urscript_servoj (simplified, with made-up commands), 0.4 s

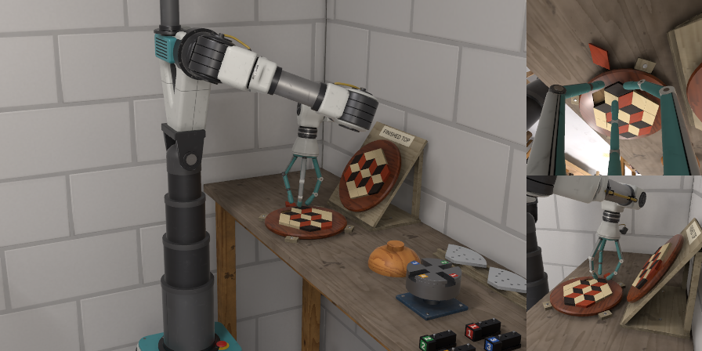R joints 69 30 -95 102 -104 87 -46, 359 -52 842, -16 -9 -98, 50 -86 0, 41, tips 0 -28 199, 22 14 198, -22 14 199. Torso joints 440. Base. Camera -618 -1912 1596, 40 87 -30, 91 -42 0
servoj([1.2115, 0.5265, -1.6629, 1.7845, -1.8197, 1.5117, -0.8047])
rq_move(195)
set_thumb([0.000, -0.028, 0.199])
set_index([0.022, 0.014, 0.198])
set_middle([-0.022, 0.014, 0.199])
set_torso([0.440])
set_base([0.000, 0.000, 0.0000])

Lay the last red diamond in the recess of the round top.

servoj([1.2180, 0.5272, -1.6586, 1.7893, -1.8122, 1.5187, -0.8023])
rq_move(193)
set_index([0.023, 0.014, 0.199])
set_middle([-0.023, 0.014, 0.199])
set_base([0.000, 0.000, 0.0003])
